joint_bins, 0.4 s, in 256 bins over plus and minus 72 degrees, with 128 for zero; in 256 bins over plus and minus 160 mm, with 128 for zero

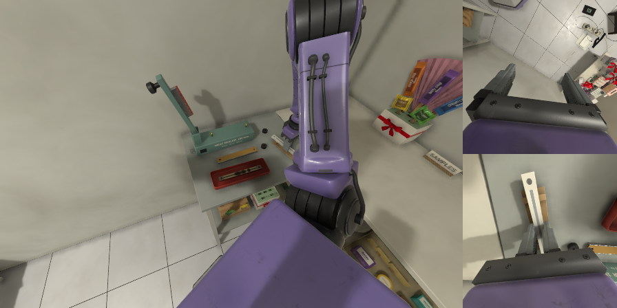R joints 148 19 -56 118 42 -38 -66, 264 -563 29, 0 0 -100, 14 99 0, 17. L joints 158 -14 -40 93 53 -95 -12, 460 401 302, 0 0 -100, 0 100 0, 94. Torso joints 674. Head -45 52. Camera 103 -54 582, 43 -43 -79, -71 -71 0

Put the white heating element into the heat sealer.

137 117 123 129 123 115 127 25 128 128 128 128 128 128 128 255 128 128 128
